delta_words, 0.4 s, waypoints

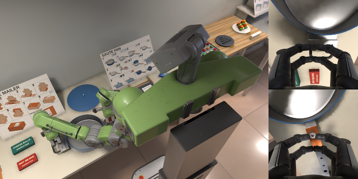R -199 1159 719, 0 100 1, -26 0 97, 12, tips 18 -15 131, 18 13 130, -18 6 129, -18 -6 129. L -517 1161 571, 0 100 0, 50 0 -87, 11, tips 19 14 131, 18 -12 130, -18 -6 130, -18 6 130. Base. Camera 2041, -3 77 64, 100 3 0

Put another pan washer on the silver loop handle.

R left 2 down 14 tipaway 0 close 12t500504498i500493496m500497498r500503498 L down 14 tipaway 0 close 11t500496498i501506497m500503498r500497498 B500500500
